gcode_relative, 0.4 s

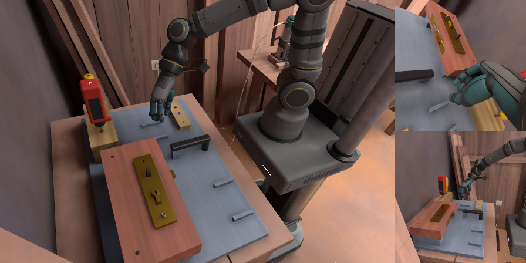R 439 -72 974, 0 0 -100, 81 58 0, 17, tips 12 24 105, 20 54 106, 5 54 106. Base. Camera 590 432 1420, -33 -64 -69, -92 40 7

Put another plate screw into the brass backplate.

G91 G1 X-57.6 Y-64.7 Z-24.9
